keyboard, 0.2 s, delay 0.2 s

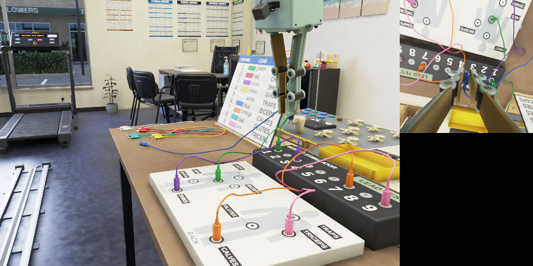R 196 125 734, 11 99 11, -46 -5 89, 12. Base. Camera 1117, 0 25 97, 100 0 0

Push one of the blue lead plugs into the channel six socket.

> d25 f21 s25 i2 q1 l5 x12
